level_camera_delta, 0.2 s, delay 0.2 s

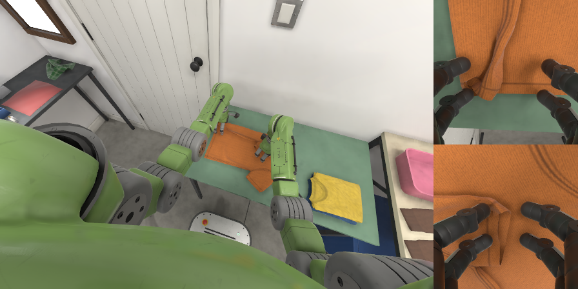R 244 748 359, 0 100 0, -76 0 -65, 29, tips 18 -22 146, 18 23 146, -18 23 147, -18 -23 147. L 25 750 537, 0 100 0, -30 0 -95, 69, tips 18 43 147, 18 -43 146, -18 -43 147, -18 43 147. Base. Camera 1565, 0 87 49, 100 0 0

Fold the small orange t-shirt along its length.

R491500491500501500500t500500500i500500501m500500500r500499500 L493500480500500500501t500500500i500500500m500500500r500501500
